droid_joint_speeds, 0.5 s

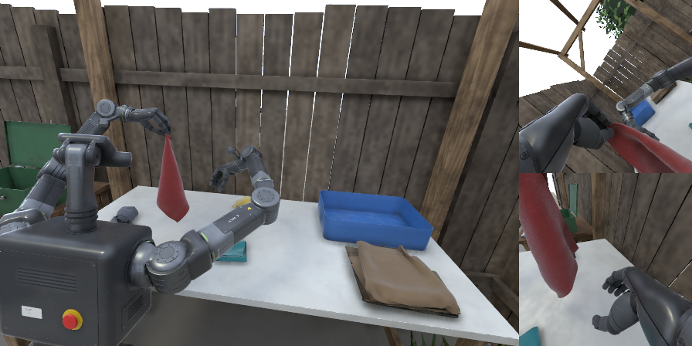R joints 116 41 -85 63 133 -79 -11, 597 -172 200, -37 38 -85, 69 72 2, 52, tips 15 14 125, 21 81 125, 4 80 125, -12 81 121, -28 83 110. L joints 118 28 -51 74 124 -64 -36, 529 11 446, 27 -63 -73, 8 77 -64, 0, tips 17 -39 124, 19 -56 127, 3 -52 127, -13 -48 122, -28 -49 109. Torso joints 145. Base. Camera -361 -491 641, 93 12 -35, 14 -99 4

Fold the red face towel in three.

[-0.03, -0.04, 0.05, -0.14, 0.11, -0.16, -0.02, 0.46, 0.000, 0.000, 0.000, 0.000, 0.000, 0.000, 0.000, 0.000, 0.000, 0.000, 0.000, 0.000, 0.000, 0.000, 0.000, -0.01, 0.01, 0.03, 0.11, 0.03, -0.05, 0.03, 1.00, 0.000, 0.000, 0.000, 0.000, 0.000, 0.000, 0.000, 0.000, 0.000, 0.000, 0.000, 0.000, 0.000, 0.000, 0.000, 0.000, 0.000, 0.000, 0.000]
